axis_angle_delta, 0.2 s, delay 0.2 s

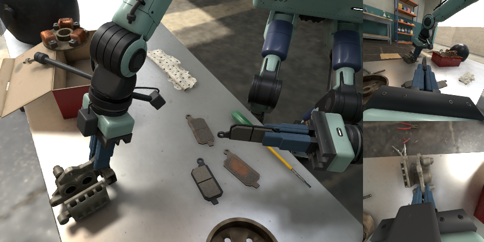R 544 -401 73, 28 -21 -94, -60 -80 0, 9. L 455 -105 140, 15 -99 -1, -99 -15 0, 8. Camera 810 -172 529, -65 -17 -74, -27 96 1

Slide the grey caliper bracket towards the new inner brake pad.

right position: -4.0 3.5 0.0; rotation: 0.00 0.09 -1.00 4.1; gripper: 0.0
left position: 0.0 0.0 0.1; rotation: -0.96 -0.29 -0.01 0.1; gripper: 0.0
